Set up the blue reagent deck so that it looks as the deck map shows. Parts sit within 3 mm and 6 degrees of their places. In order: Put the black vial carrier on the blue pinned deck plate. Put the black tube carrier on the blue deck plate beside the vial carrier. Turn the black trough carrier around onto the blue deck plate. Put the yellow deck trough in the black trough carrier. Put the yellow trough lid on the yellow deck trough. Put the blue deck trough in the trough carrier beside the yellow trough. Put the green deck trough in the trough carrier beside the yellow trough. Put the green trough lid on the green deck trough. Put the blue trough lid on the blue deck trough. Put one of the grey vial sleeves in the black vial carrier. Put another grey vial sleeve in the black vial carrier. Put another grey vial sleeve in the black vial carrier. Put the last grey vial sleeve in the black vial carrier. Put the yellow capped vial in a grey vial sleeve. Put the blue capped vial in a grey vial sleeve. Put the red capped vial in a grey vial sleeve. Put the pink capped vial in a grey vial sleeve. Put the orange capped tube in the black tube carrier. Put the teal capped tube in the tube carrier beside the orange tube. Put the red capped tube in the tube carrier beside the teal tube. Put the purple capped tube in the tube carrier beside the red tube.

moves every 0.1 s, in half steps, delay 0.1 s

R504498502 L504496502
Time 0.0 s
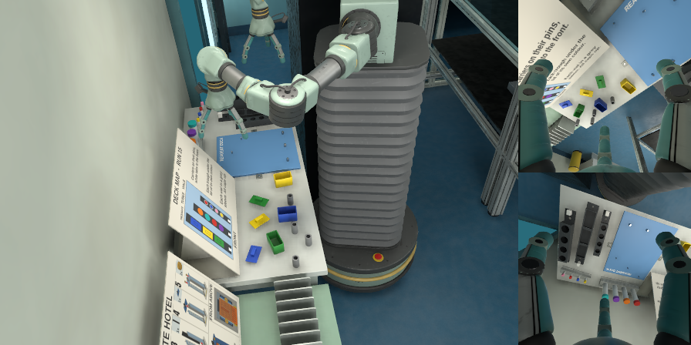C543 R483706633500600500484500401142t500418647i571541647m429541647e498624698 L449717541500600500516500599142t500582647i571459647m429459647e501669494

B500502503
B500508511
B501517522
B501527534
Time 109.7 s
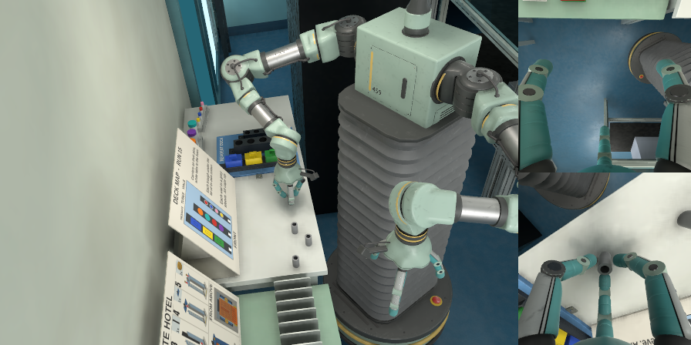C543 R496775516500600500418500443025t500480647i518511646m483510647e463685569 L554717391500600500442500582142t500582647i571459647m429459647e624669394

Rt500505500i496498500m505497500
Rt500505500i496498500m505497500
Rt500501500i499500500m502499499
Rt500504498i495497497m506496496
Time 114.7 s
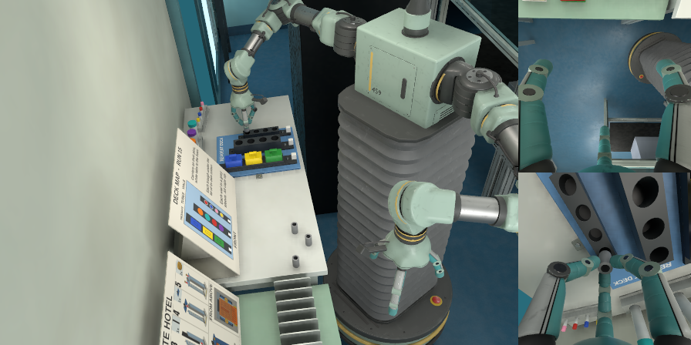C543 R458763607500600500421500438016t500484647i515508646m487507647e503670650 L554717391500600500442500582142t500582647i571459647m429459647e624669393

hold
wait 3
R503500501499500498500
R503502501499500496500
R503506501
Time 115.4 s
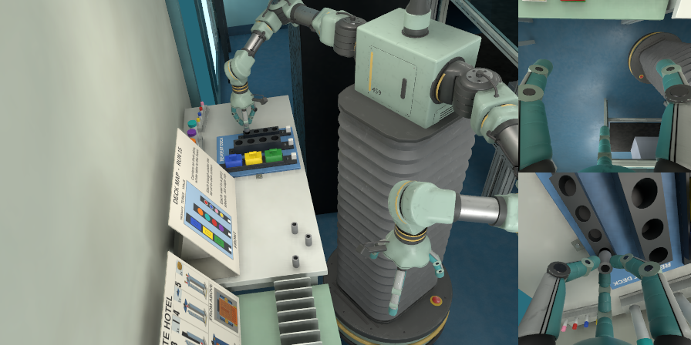C543 R458763607500600500421500438016t500484647i515508646m487507647e503670650 L554717391500600500442500582142t500582647i571459647m429459647e624669393

R503510501499500498500
R503512501
R503512501
R502510499
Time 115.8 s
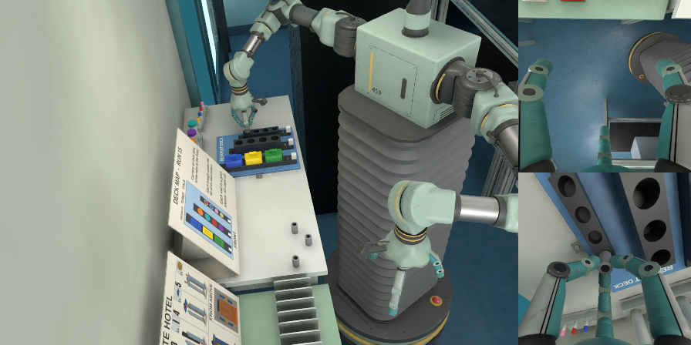C543 R458765607502600499421501438016t500484647i515508646m487507647e502670649 L554717391500600500442500582142t500582647i571459647m429459647e624669393

R502510499
R502510499
R503510501
R503510501
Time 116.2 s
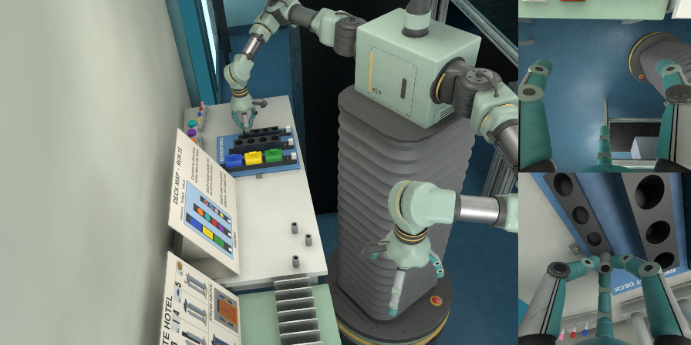C543 R458767607502600499421501438016t500484647i515508646m487507647e501670648 L554717391500600500442500582142t500582647i571459647m429459647e624669393

R503512501
R503512501
R503510501
R502506499
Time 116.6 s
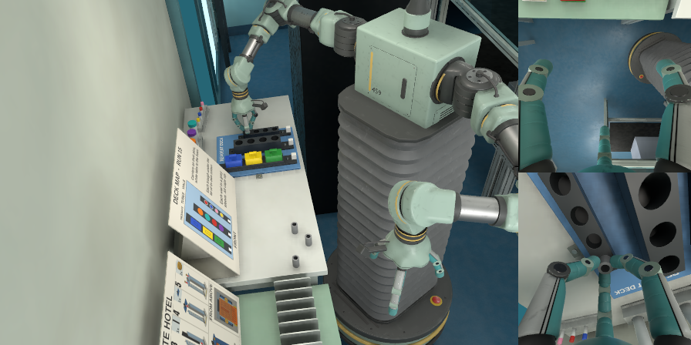C543 R458769607502600499421501438016t500484647i515508646m487507647e499670648 L554717391500600500442500582142t500582647i571459647m429459647e624669393

hold
hold
Ri492496496m506497497
Rt501505498m507497497
Rt500504498i493497497m506497497
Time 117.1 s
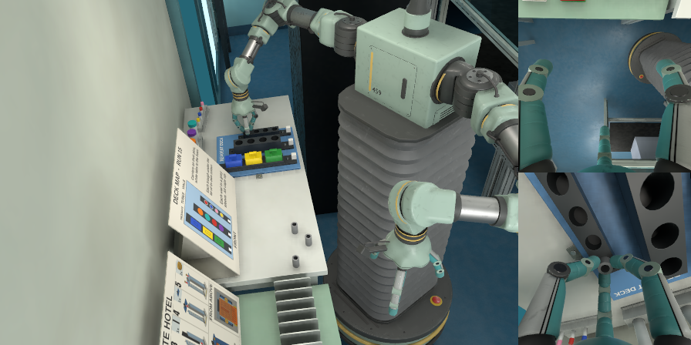C543 R458770607502600499421501438015t500484647i515508646m487507647e499670647 L554717391500600500442500582142t500582647i571459647m429459647e624669393

R503496501t500501499i498499499m502499499
Rt500499500i501500500m499501500
R503494501t500498500i502501500m498501500
R502492499t500497500i503502500m497502500
R502478499t500496500i504502500m496502500
R502464499t500496500i503502500m495503500
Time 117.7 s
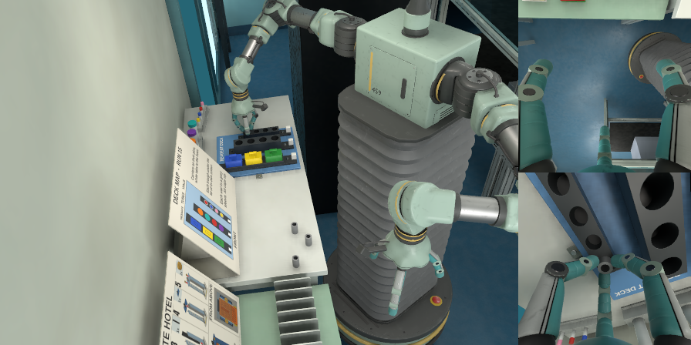C543 R458770607502600499421501438020t500482647i517509646m485508647e499670647 L554717391500600500442500582142t500582647i571459647m429459647e624669393

R503440501t500497500
R503428501m498501500
R504438499
R505460492
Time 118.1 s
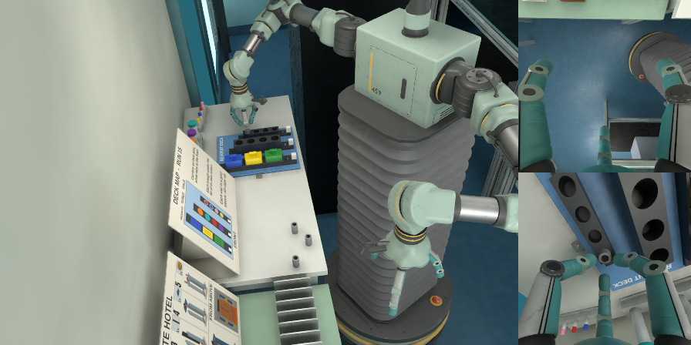C543 R458761607502600499421501438029t500478647i520511646m480511647e503670650 L554717391500600500442500582142t500582647i571459647m429459647e624669393

R512482470
R519492443
R530498411
R539498389
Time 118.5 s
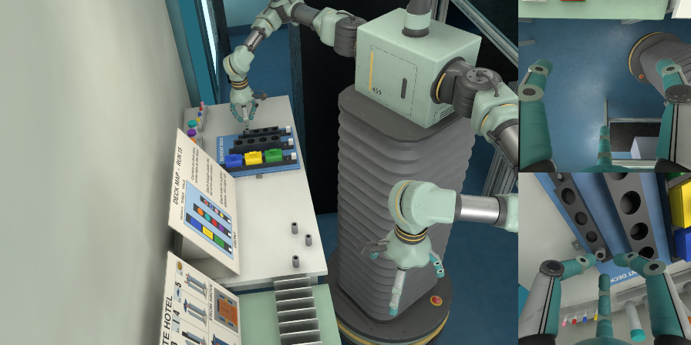C543 R460757603502600499421501438029t500478647i520511646m480511647e503670650 L554717391500600500442500582142t500582647i571459647m429459647e624669393

R544498376500502500500
R547496371
R547498372
R545498373498502501500
